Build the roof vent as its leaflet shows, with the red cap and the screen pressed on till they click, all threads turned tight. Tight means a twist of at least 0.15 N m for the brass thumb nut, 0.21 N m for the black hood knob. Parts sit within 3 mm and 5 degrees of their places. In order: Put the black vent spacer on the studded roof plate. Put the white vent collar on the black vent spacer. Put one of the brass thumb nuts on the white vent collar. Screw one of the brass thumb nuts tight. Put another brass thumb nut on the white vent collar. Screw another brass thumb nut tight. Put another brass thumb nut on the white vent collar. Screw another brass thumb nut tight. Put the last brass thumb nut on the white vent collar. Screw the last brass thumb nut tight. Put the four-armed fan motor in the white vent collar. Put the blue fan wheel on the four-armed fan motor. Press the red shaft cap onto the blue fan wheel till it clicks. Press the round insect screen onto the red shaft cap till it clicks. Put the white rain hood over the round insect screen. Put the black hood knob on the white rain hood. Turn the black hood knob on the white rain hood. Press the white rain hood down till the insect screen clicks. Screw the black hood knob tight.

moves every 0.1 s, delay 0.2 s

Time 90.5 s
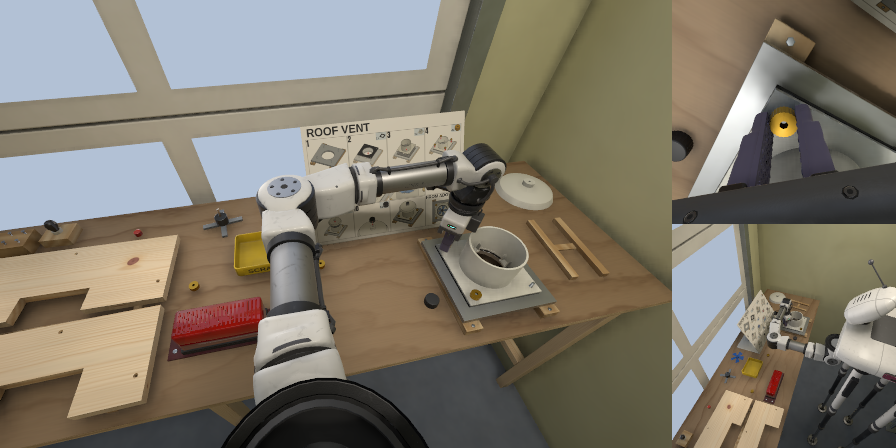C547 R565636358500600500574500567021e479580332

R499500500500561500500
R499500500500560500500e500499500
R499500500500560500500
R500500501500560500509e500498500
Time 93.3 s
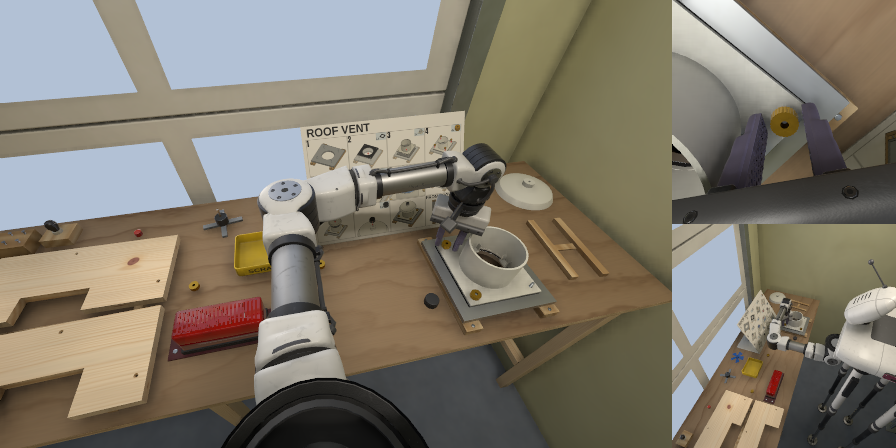C547 R566636358500600500403500522031e480583332

R500500499500443500500
R500500500500444501500
R500500500500444500500e501504500
R500500500500443500484
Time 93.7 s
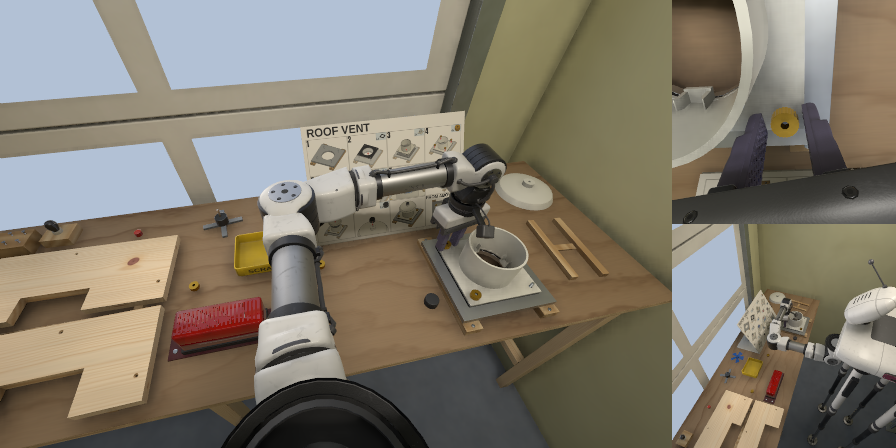C547 R565636358499600500418499443031e480584332

R500499500500443500500e501503500
R501500500500447500500
R500500500500467500500
R500500500500487500500
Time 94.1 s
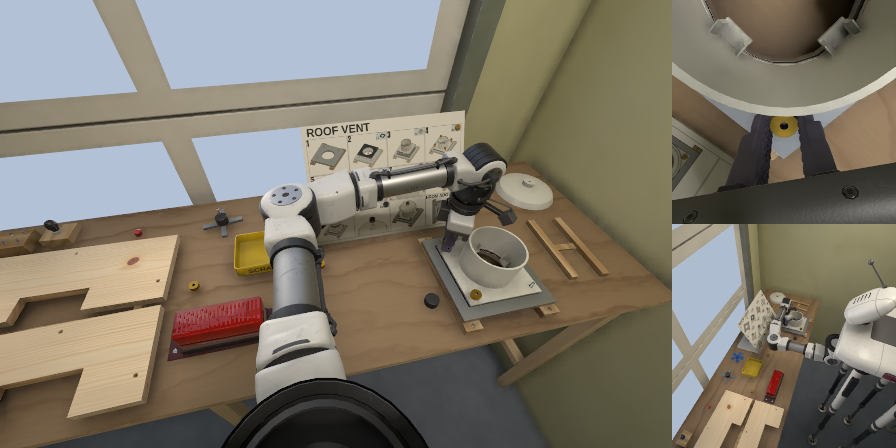C547 R566636358500600500484500401021e480586332

hold
R500500499500500500492
hold
hold
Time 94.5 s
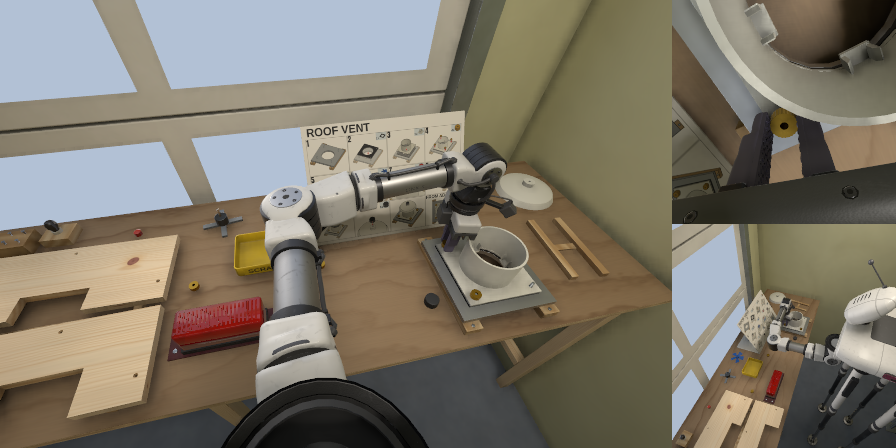C547 R566636358500600500496500400021e480586332

R500500499500524500500e499496500
R500500499500547500500
R500500500500556500500e501493501
R500500500500556500500
R500500500500557500500e498495500
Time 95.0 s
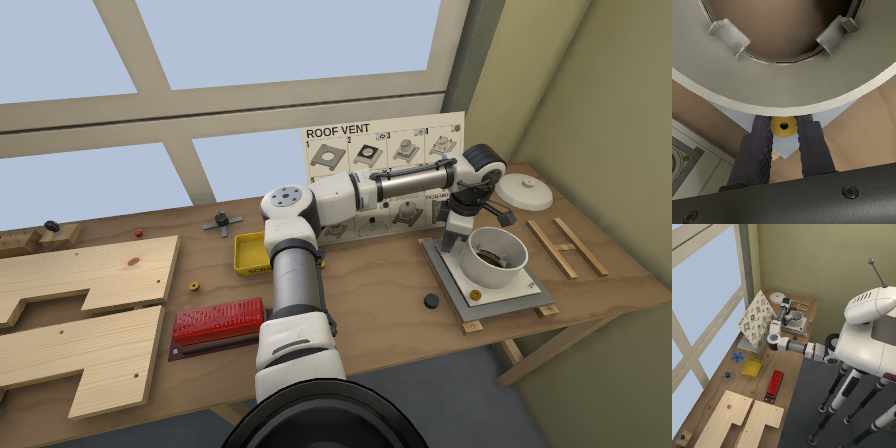C547 R566636358499600500446499416021e480585332

R500500500500557500500
R501500500500557499500e499498500
R501500500500556499500
R501501500500556500500e499496500
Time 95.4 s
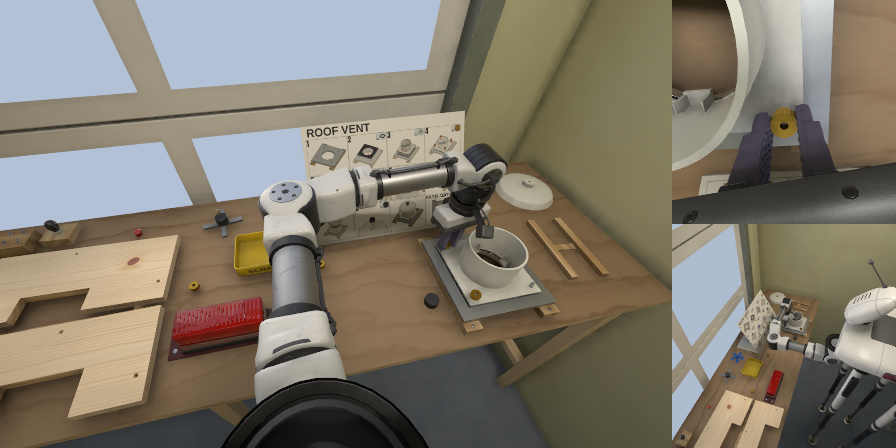C547 R565636358500600500401500483021e480583332

R501501500500557500500
R501501500500557499500e499497500
R501501500500557499500
R501501500500557500500e500498500
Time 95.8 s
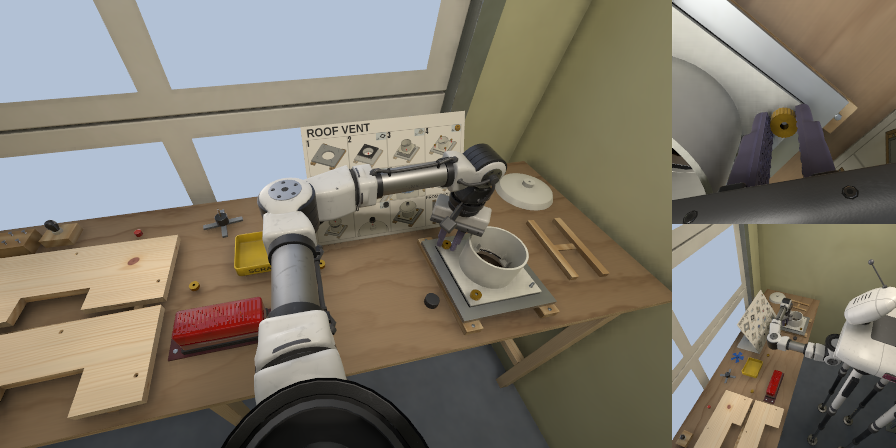C547 R565636358500600500421500561021e480582332

R502501500499556500500
R502501500499556499500e500498500
R502501500500557499500
R502501499500557499500e499498500
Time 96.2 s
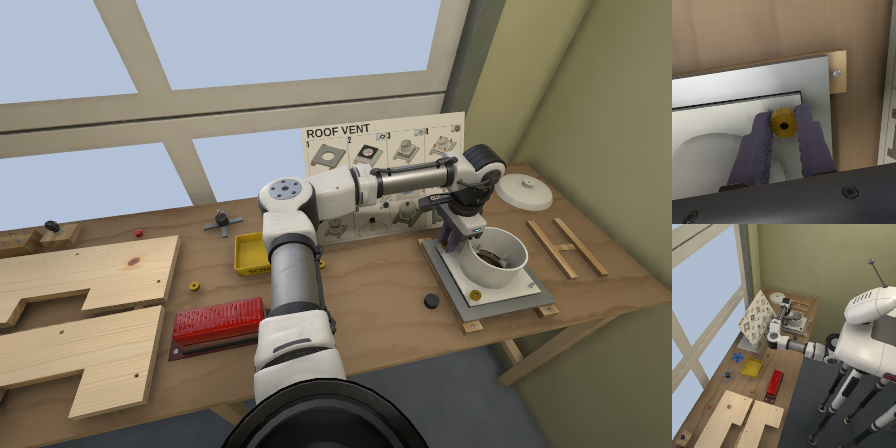C547 R565637358499600500491500600021e480582332

R502501499500557499500
R502501499499557499500e500499500
R502501499499557499500
R502501499500557499500e499496500
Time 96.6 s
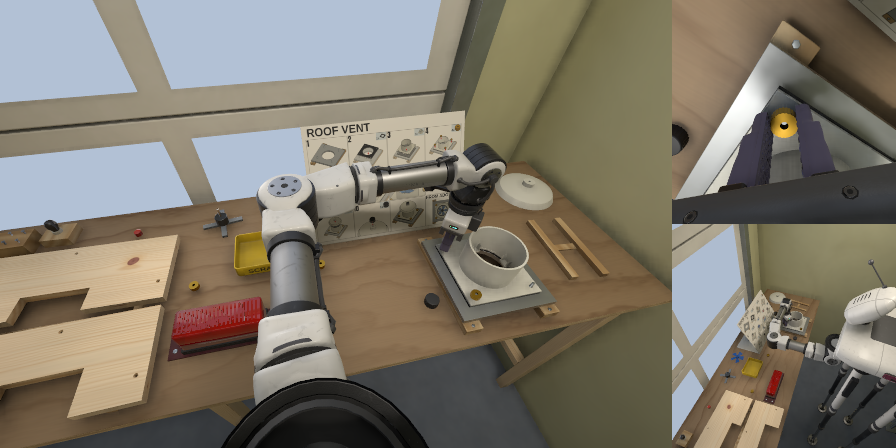C547 R565637358499600500568501574021e480580332

R502501499500556500500
R501501499500556500500
R501501498499557499500e500500500
R501501498499557500500
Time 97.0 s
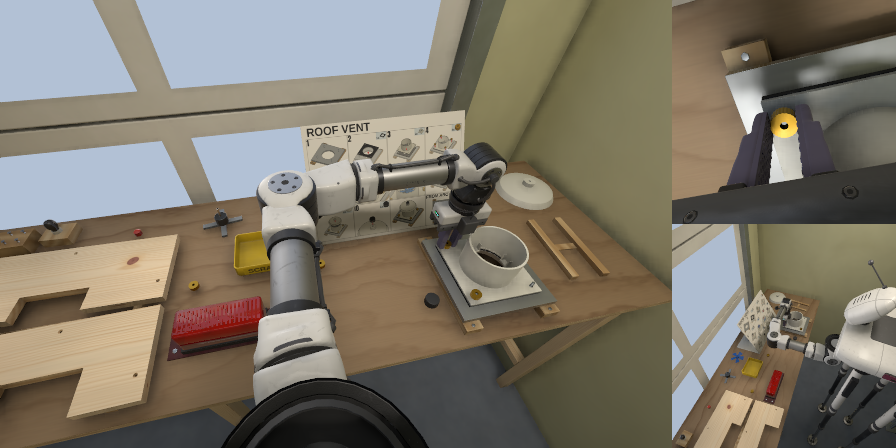C547 R565636359499600500600501501021e480579332

R501501499499557500508
R501501499499557500500e500498500
R501501499499549499510
R500501499500509499500
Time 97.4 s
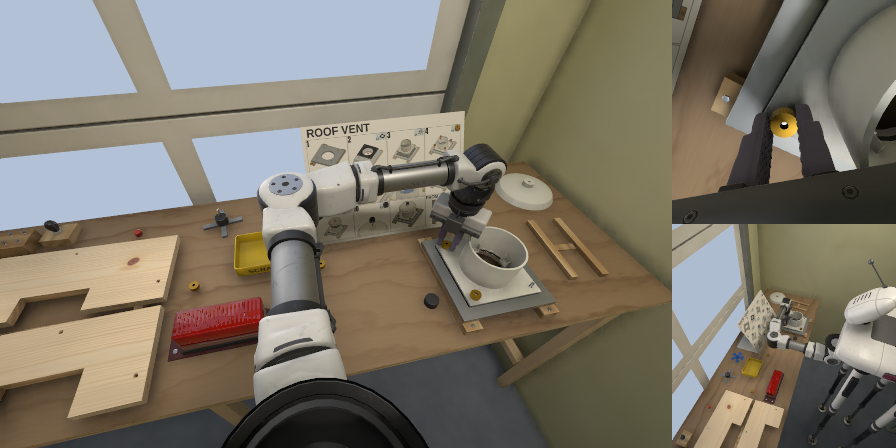C547 R566637359499600500568501426021e480579332

R500501499500466500500e500502500
R500500500500444500500
R500499500500439500500e500500500
R500500500500439500500
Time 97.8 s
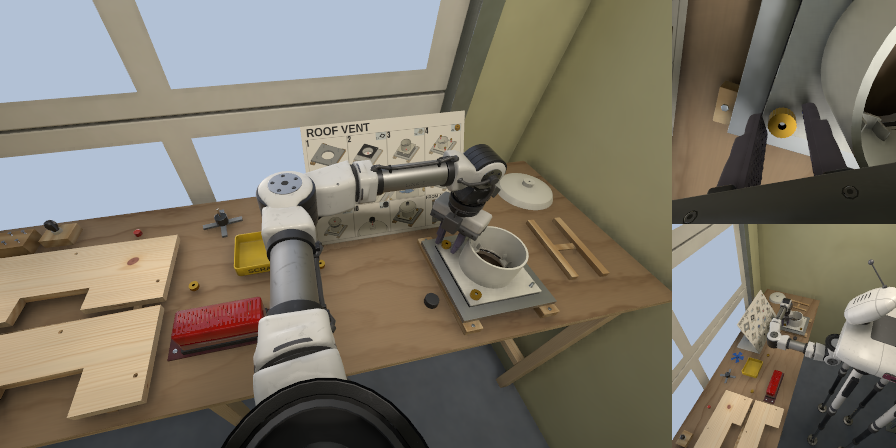C547 R566637358500600500584500446031e480579332

R500500500500439501500e501501500
R500500500500439500500e500501500
R500500500500439500500
R500500500500439500500e500501500
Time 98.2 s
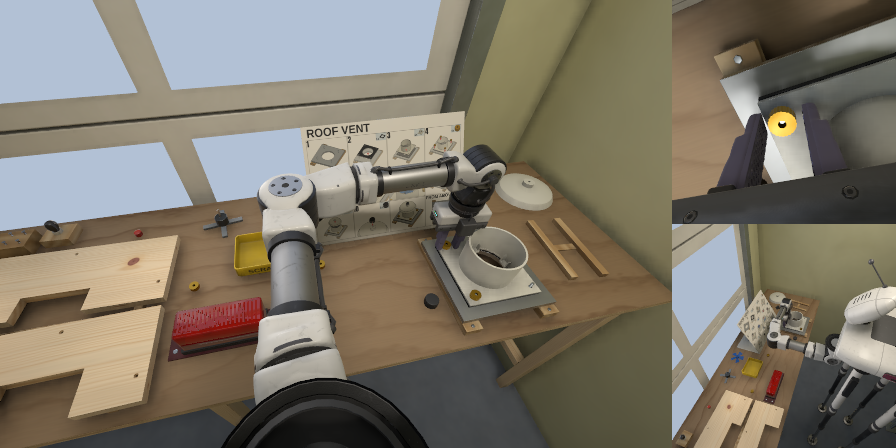C547 R566637358500600500595500532031e480580332

R500500500500439500500
R500500500500439501500e500499500
R500500500500439501500
R500500500500439500500e500501500
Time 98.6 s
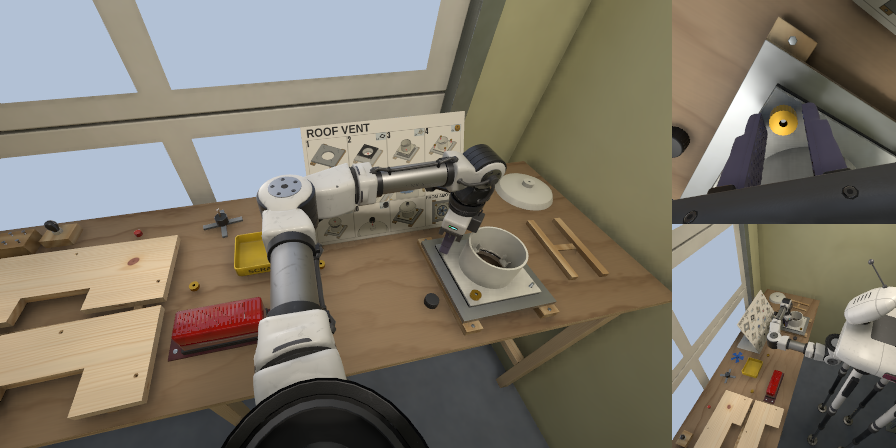C547 R566637358500600500534500594031e480581332

R500500500500439500500
R500500500500439500500e500501500
R500500500500439500500
R500500500500439500500
